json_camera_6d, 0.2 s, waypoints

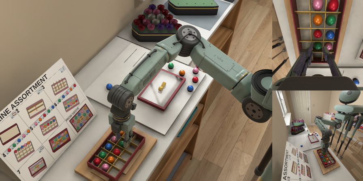R -52 187 1313, 0 66 75, -85 -40 35, 32. Base. Camera 1183, 0 -66 -75
{"arm": {"position": [-0.052, 0.187, 1.313], "rotation": [-0.527, 0.634, -0.566, -0.850, -0.395, 0.349], "gripper": 0.032}, "base": [0.000, 0.000, 0.000]}

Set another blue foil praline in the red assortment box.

{"arm": {"position": [-0.068, 0.137, 1.334], "rotation": [-0.532, 0.632, -0.564, -0.847, -0.399, 0.352], "gripper": 0.032}, "base": [0.000, 0.000, 0.000]}
